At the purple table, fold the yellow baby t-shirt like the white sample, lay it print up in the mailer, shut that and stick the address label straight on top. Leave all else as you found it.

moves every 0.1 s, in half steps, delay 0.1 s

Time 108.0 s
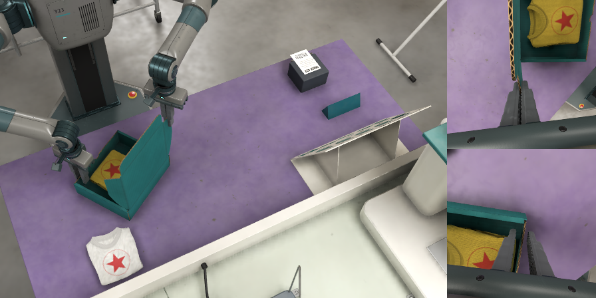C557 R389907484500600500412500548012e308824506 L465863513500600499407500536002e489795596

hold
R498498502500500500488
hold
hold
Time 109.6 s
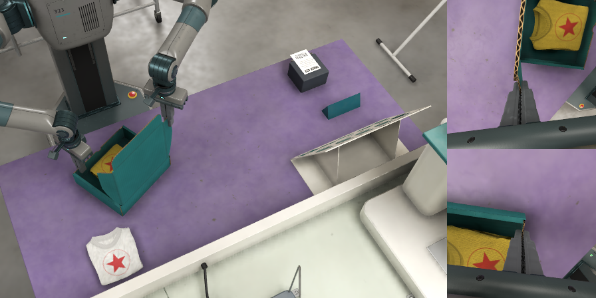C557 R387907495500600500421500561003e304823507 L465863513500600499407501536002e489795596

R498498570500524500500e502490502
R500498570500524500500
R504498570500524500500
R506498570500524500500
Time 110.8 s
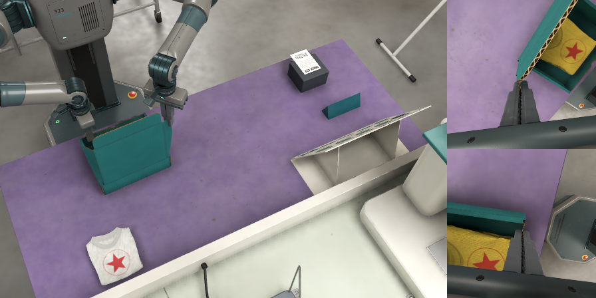C557 R390907528500600500453500588003e312812508 L465863513500600499407500536002e489795596

hold
R496500498
hold
hold
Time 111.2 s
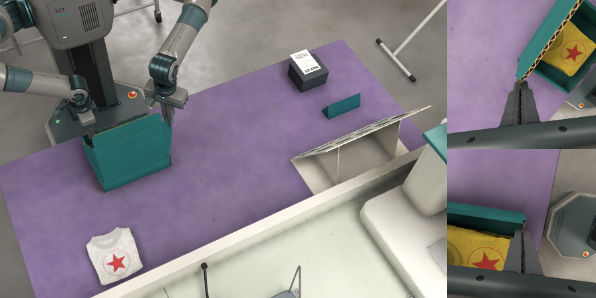C557 R391907529501600500455500589003e319796514 L465863513500600499407500536002e489795596

hold
L498498502500498500500
L498498504500494500500
L494498504500486500500
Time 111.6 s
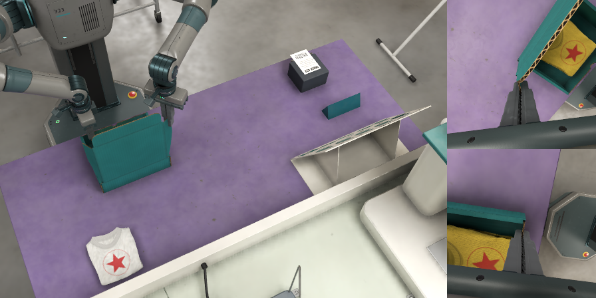C557 R391907529501600500455500589003e319796514 L465863513500600500407500536002e489795595

L492498504500476500500
L488498504500468500500
L486498504500460500500
L484498502500456500500
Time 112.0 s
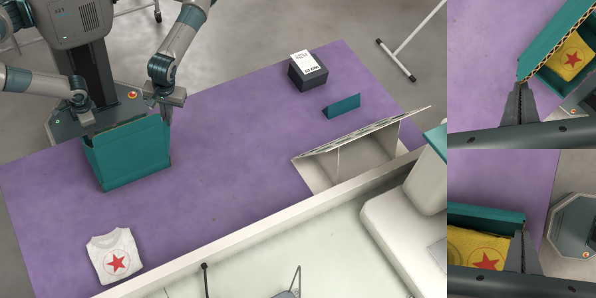C557 R391907529501600500455500589003e319796514 L463863514500600500402500522002e488794596

L482498502500452500500e482486492
L482498500500452500500
L482498500500452500500
L482498498500452500500
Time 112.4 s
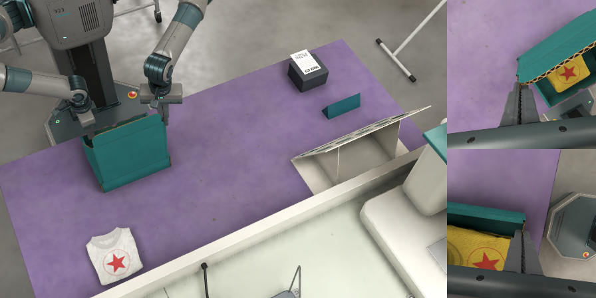C557 R391907529501600500455500589003e319796514 L461863514500600500400500494002e486791595

L482498498500452500500
L484498496500450500500
L484498496500450500500
L484498494500450500500
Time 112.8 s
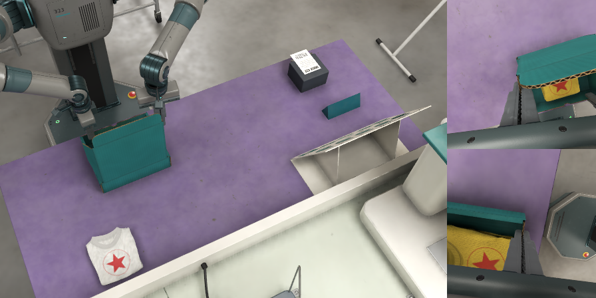C557 R391907529501600500455500589003e319796514 L458863513500600500406500466002e484789595

L484498494498452498500
L484498494498452498500
L486498492498452498500
L488498490500452500500
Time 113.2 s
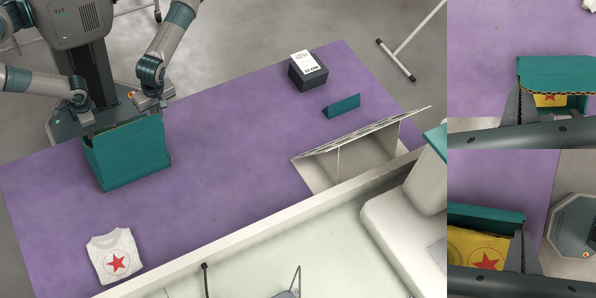C557 R391907529501600500455500589003e319796514 L455863512500600500419500441002e481788593

L488498490500454500500
L490498492500460500500
L492498494498466498500e480494488
L494498496498476500500e484496490
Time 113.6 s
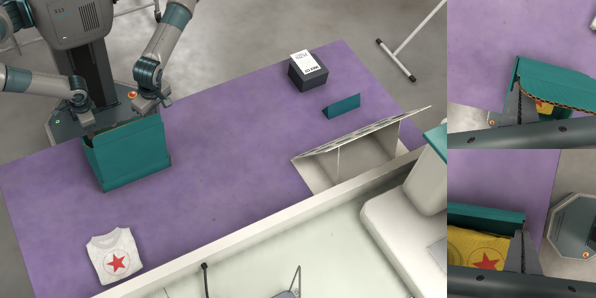C557 R391907529501600500455500589003e319796514 L453863510500600500437500422002e478787592

L496498498500484500500
L500498500500496500500
L502498504500508500500
L504498508500520500500
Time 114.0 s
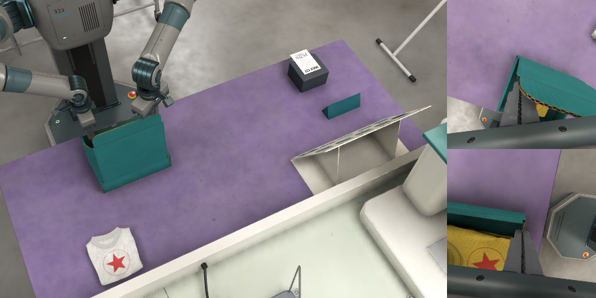C557 R391907529501600500455500589003e319796514 L453863509500600500444500417002e476785591

L506498510498532500500
L508498512498540500500
L510498514500544500500
L510498512500544500500
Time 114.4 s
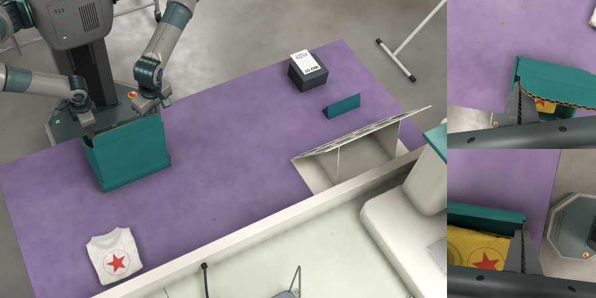C557 R391907529500600500455500589003e319796514 L454863511500600500429500429002e478786592

L512498512500544500500
L512498512500544500500
L512498510500544500500
L512498510500544500500
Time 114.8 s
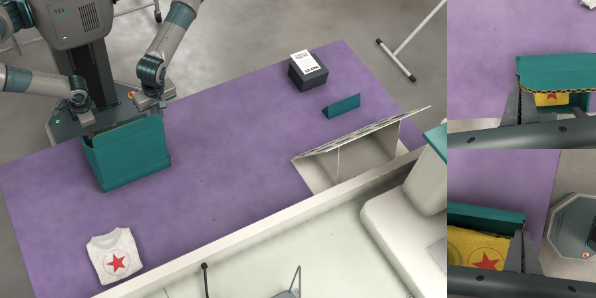C557 R391907529500600500455500589003e319796514 L456863512500600500413500450002e481788593

L512498508500540500500
L510498508500532500500
R500498502500500500510 L508498506500524500512
L506498504500520500500
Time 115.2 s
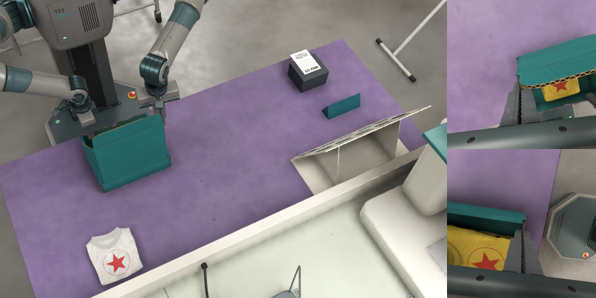C557 R390907529500600500455500589003e319796514 L458863513500600500404500471002e484790594

R500498502500500500510 L506496504500520500525
R500492502 L506488504500518500500
R500488502 L504482504498514500500
R500488500 L502482504
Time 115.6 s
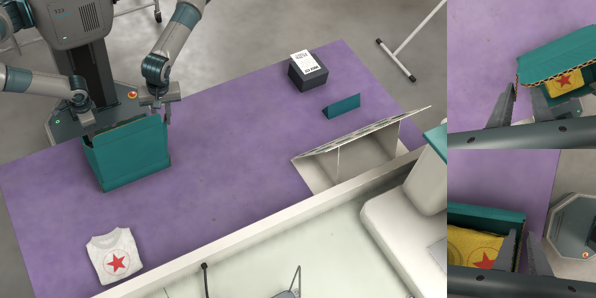C557 R391907529500600500455500589022e319796514 L459863514500600500402500482028e485791595

L500488502500504500500
hold
hold
hold
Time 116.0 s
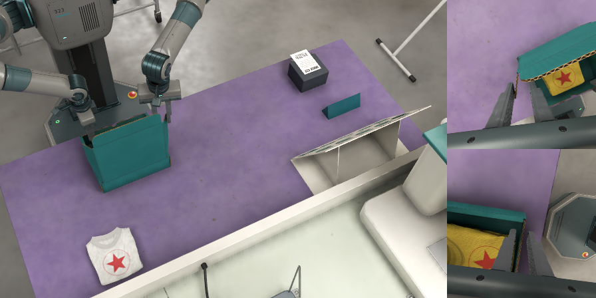C557 R391906529500600500455500589022e319795515 L460861514500600500401500485028e485790595

hold
R500490502 L498492504
R500480502500498500503 L498484504498500498503
R500462500500496500500 L500472502498498498500
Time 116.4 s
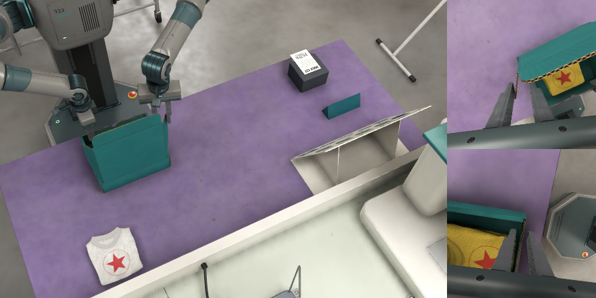C557 R391906529500600500455500589022e318795515 L460861514500600500401500485028e485790595

R500450498500494500504 L500462502500496500500e486484498
R502438496 L500454502500494500500
R504434494 L498448502500492500503
R506428490500498500500 L498448502500492500500
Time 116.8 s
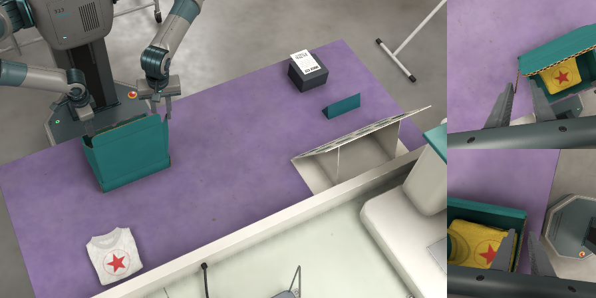C557 R391897528500600500452500588026e316792516 L460854514500600500402500482035e483787596

R508424488 L498450502500490500506
R514414482500498498500 L500454504500488500500
R519406476502500496500 L500458502500484500506
R525398467504500494500 L500458502500478500500
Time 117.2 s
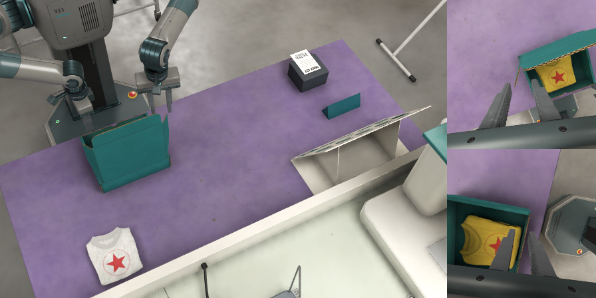C557 R393884525501600500452500587026e313787519 L460846513500600500403500476047e481784596

R531392461504500492500 L500460502500474500506
R535388457504500492500 L500458502500468500500
R539386455504500490503e506478514 L500460502500464500506
R539388453504500490500 L502460500500460500500
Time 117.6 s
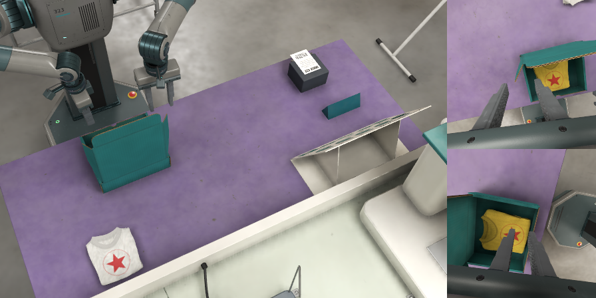C557 R398866518505600503452500588027e311783521 L460840513500600500408500461059e478781597

R541392451504500490500 L502464500500458500506
R541400449504500490500 L502466500500456500500
R543410449504500490500 L502470500500456498506
R541424451504500492500 L502476500500460498500
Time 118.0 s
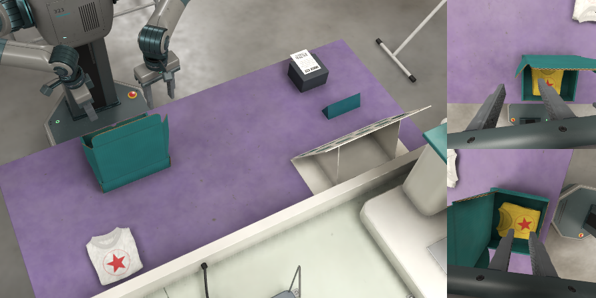C557 R405848509511599506452501588029e313780523 L460834513500600500420500439071e475778596

R539436451504500492500 L502482500500462500504
R539448451504502492500 L502488498500466500500
R543458447504502492500 L502490496498466500504
R547464443504502492500 L500492490498466500500
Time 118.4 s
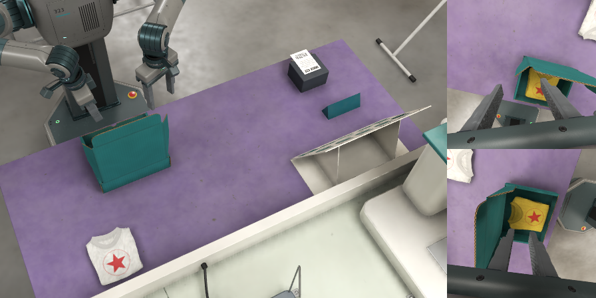C557 R412837501516598509452500588029e320780523 L461831512500600500436500423078e473776596

R547468441504504492500 L498494488500466500505
R545472443504504492500 L498494486500466500500
R541476447502504492500 L498496484500466500504
R533480459502504494500 L498494486500470500500
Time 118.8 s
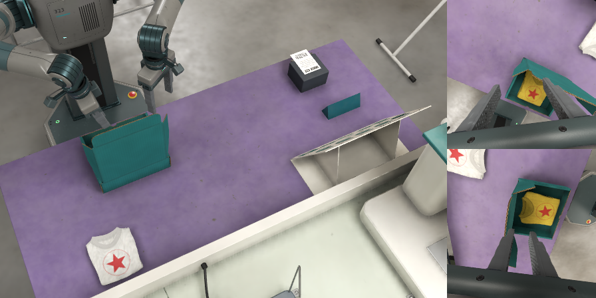C557 R419832490521597511453500588029e330783522 L460830510500600500453500412087e470776594

R523486473 L496496488500474500505
R514492486500502498500 L498496490500480500500
L498498494500486498500
hold
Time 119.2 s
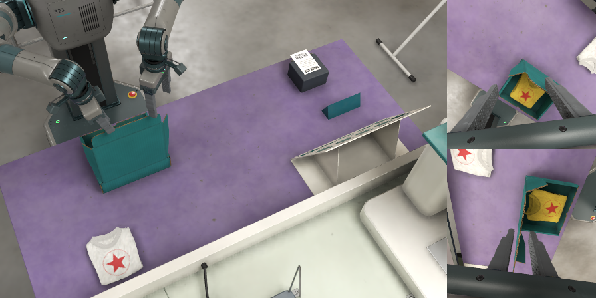C557 R424830485523597512455500589029e338785523 L460829507500600500467500406092e467777591

hold
R498498504
hold
hold
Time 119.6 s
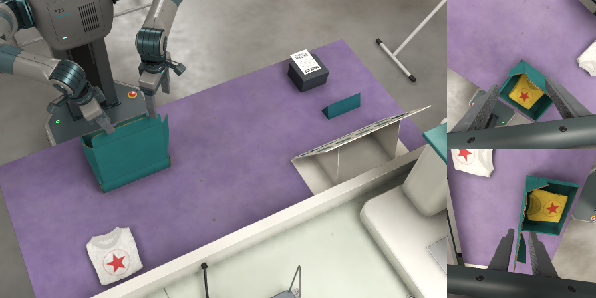C557 R424830485523597512455500589029e339786523 L460830507501600500468501405092e466777591

hold
R498500502502500496500
R498502502504500492497
R498506502508500486500
R498510502510500480500
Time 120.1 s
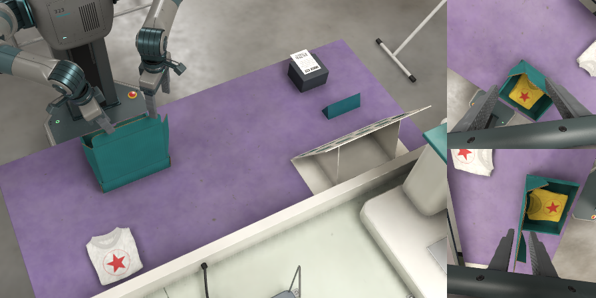C557 R424830485525596512455500589026e337786522 L460830507501600500468501405092e466777591

R498514502513500472500
R500516502517500468497
R500520502519500464500
R500520504521500459500
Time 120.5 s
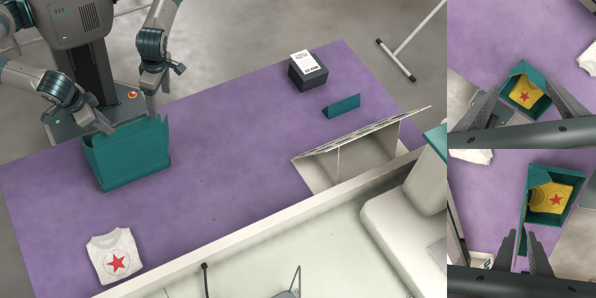C557 R424833485538591519455500589023e328791518 L460830507501600500468500405092e466777591

R498522504521500457500
R498520504521500457496
R498520504521500459500
R500518502519500462500
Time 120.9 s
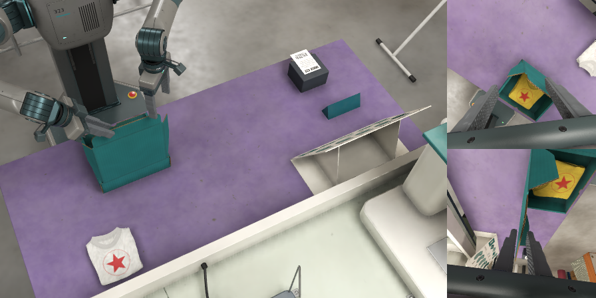C557 R424837485558576529455500589019e314802512 L460830507501600500468501405092e466777591

R500516502517500466500
R500512502515500472497
R500510504511500478500
R500506504508500486500
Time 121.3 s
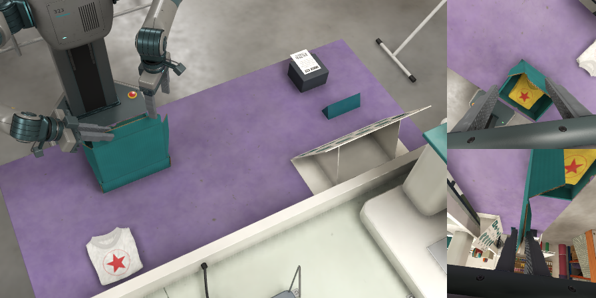C557 R423840485572559536455500589016e305814508 L460830507501600500468501405092e466777591

R500504504504500492500
hold
hold
R502496504500500500493
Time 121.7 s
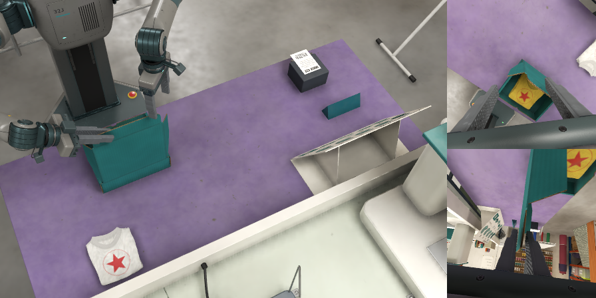C557 R423841485576553538455500589016e303819507 L460830507501600500468501405092e466777591

hold
hold
R500498504
R500498502500500500492
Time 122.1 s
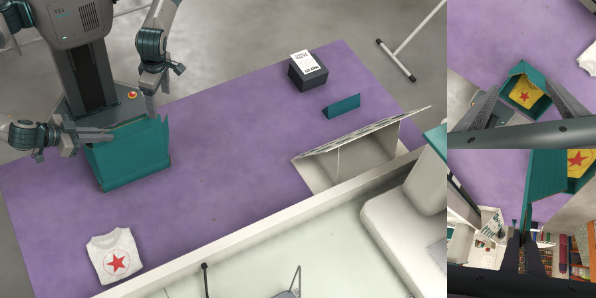C557 R424841485576553538455500589008e303819507 L460830507501600500468501405092e466777591

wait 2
R500498504
hold
R500498504498498498500
R500498504496498498500
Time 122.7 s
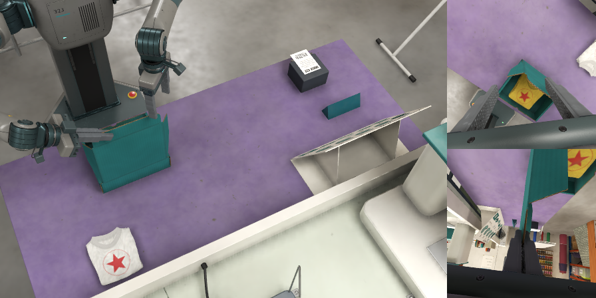C557 R424841485576553538455500589002e303819507 L460830507501600500468501405092e466777591

R498498506490500494500
R498498508484500492500
R496500510478500489500
R496500510474500487500e466502505
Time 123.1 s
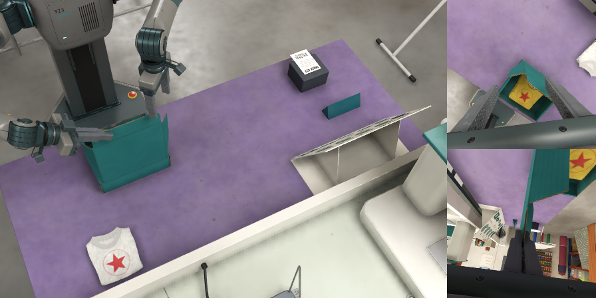C557 R423841485577553536455505589002e301819508 L460830507501600500468501405092e466777591

R496500510468500483500 Le494504494
R496502510462500481500
R496502512457500479500
R494504514455500477500
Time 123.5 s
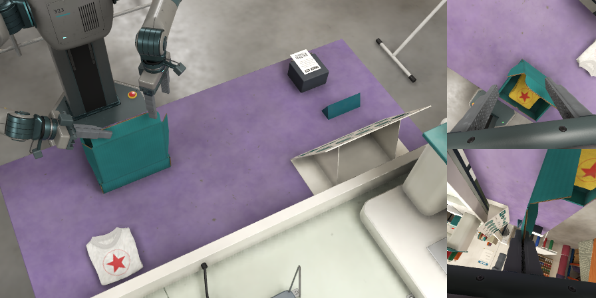C557 R423841487582551527456524587002e293819509 L460829507501600500468501405092e465777591

R494504512455500477500
R496506512455500477500
R498506512455498477500
R498506512455500477500
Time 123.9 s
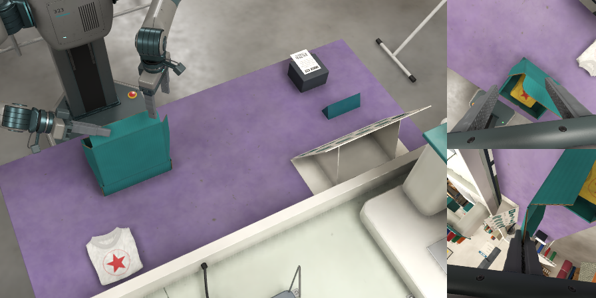C557 R421842488588546514461550577002e284822511 L460829507501600500468501405092e465777591

R498506510455500477500
R496506510455500477500
R496506510455500477500
R496506512455500477500
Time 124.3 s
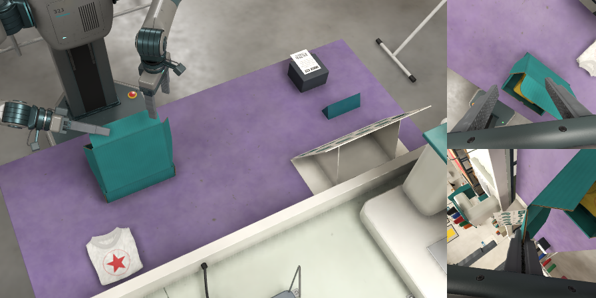C557 R421844490593537504469573561002e277826512 L460830507501600500468501405092e465777591

R498506512455500477500
R498508510455498477500
R500508508455498477500
R500510508455500477500
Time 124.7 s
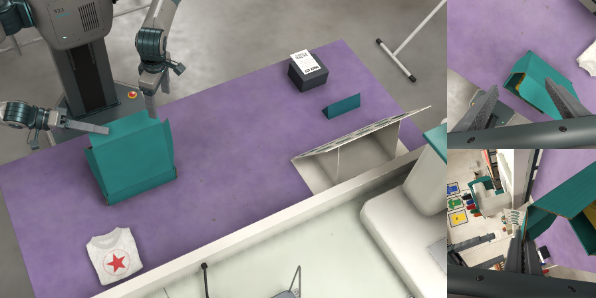C557 R420845491597524496480589541002e272830514 L460829507501600500468501405092e465777591

R500510506455500477500
R500510508457500477500
R502510508459500477500
R502508508459500479500
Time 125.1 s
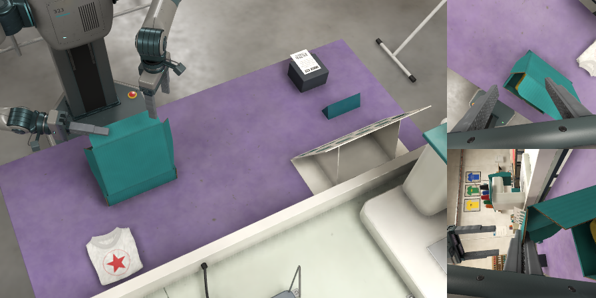C557 R420847491599510492491598517002e270837514 L460830507501600500468501405092e465777591

R502508508461500479500
R502506506466500481500
R502506506472500485500
R502504502476500487500
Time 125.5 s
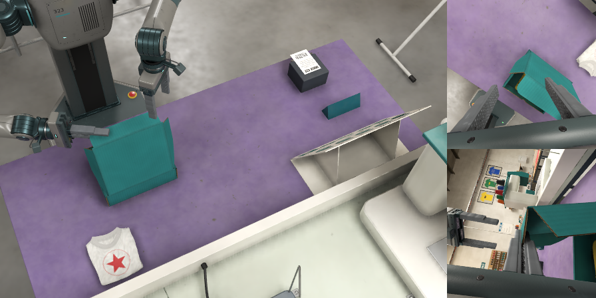C557 R420849492600497491502600494002e270857516 L460830507501600500468501405092e465777591

R502500504482500488500
R500502504488500492500
R500498504492502494500
hold
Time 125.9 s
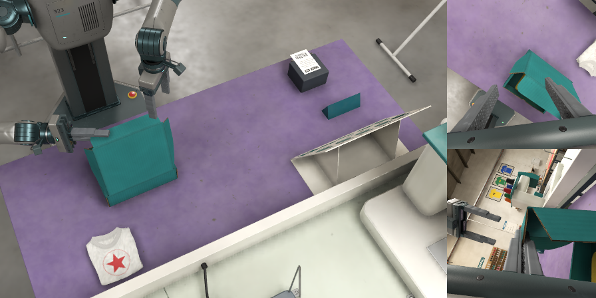C557 R420850491599490492508598483002e273874519 L460830507501600500468501405092e465777591

R502496506498500498500
hold
hold
hold
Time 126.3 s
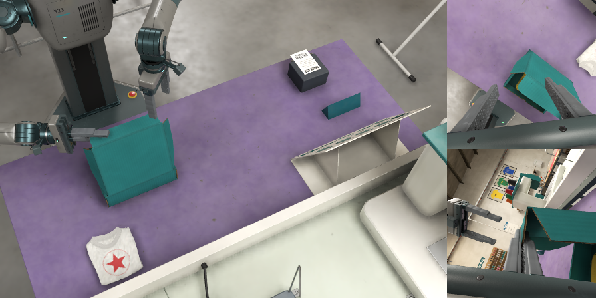C557 R420850491599489492509598482002e273875519 L460830507501600500468501405092e465777591

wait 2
R504496508
hold
R504496508
R504496506
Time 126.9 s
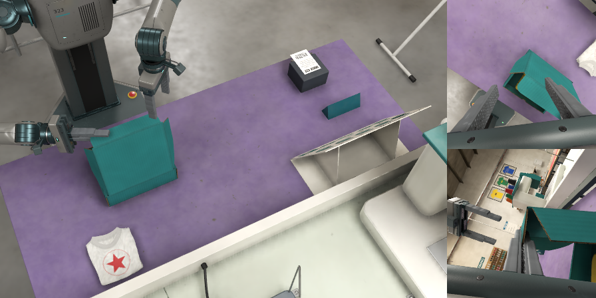C557 R420850491599489492509598482002e273875519 L460830507501600500468501405092e465777591

hold
hold
hold
R502494506504500502500
R502492506510500504500
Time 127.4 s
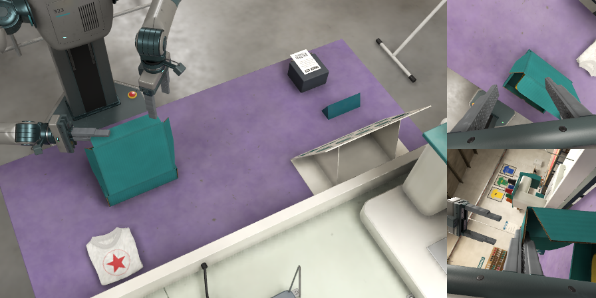C557 R420850492599489492509598482002e273875519 L460830507501600500468501405092e465777591

R502490506518500510500
R502488506526500513500e485396478
R500486506532500517500e490406482
R500486506536500519500e500440488
